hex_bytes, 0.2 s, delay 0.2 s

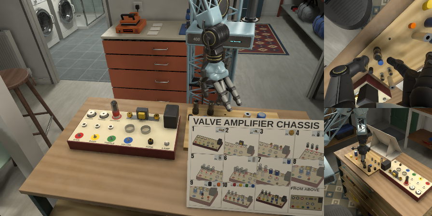R 200 589 839, 4 100 -5, 58 -6 -81, 50, tips 0 -38 176, 30 124 157, 0 35 178, -30 124 157. Base. Camera 708, -3 61 79, 100 5 0

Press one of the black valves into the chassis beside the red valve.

8017FA898800800800D8080082B8008008008008007D2800800800800800800800
